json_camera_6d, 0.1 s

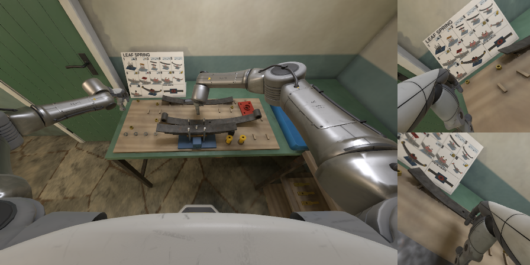R -5 -152 851, 0 56 83, 5 -83 56, 35, tips 14 15 126, 16 86 127, 7 47 80, -11 43 71. L -452 -173 829, 0 56 83, 3 83 -56, 35, tips 14 -15 126, 16 -86 128, 7 -47 80, -11 -44 71. Base. Head 0 55. Camera 689, 0 -57 -82
{"right": {"position": [-0.005, -0.152, 0.851], "rotation": [-0.999, -0.038, 0.025, 0.045, -0.830, 0.556], "gripper": 0.035, "thumb": [0.014, 0.015, 0.126], "index": [0.016, 0.086, 0.127], "middle": [0.007, 0.047, 0.080], "ring": [-0.011, 0.043, 0.071]}, "left": {"position": [-0.452, -0.173, 0.829], "rotation": [1.000, -0.023, 0.014, 0.027, 0.831, -0.556], "gripper": 0.035, "thumb": [0.014, -0.015, 0.126], "index": [0.016, -0.086, 0.128], "middle": [0.007, -0.047, 0.080], "ring": [-0.011, -0.044, 0.071]}, "base": [0.000, 0.000, 0.000], "head": [-0.001, 0.959]}

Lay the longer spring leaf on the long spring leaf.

{"right": {"position": [-0.006, -0.151, 0.851], "rotation": [-0.999, -0.038, 0.025, 0.045, -0.830, 0.556], "gripper": 0.035, "thumb": [0.013, 0.015, 0.126], "index": [0.016, 0.086, 0.127], "middle": [0.007, 0.047, 0.080], "ring": [-0.011, 0.044, 0.071]}, "left": {"position": [-0.453, -0.173, 0.829], "rotation": [1.000, -0.023, 0.014, 0.027, 0.831, -0.556], "gripper": 0.035, "thumb": [0.013, -0.015, 0.126], "index": [0.016, -0.087, 0.128], "middle": [0.007, -0.047, 0.080], "ring": [-0.011, -0.044, 0.071]}, "base": [0.002, -0.004, 0.000], "head": [-0.002, 0.959]}
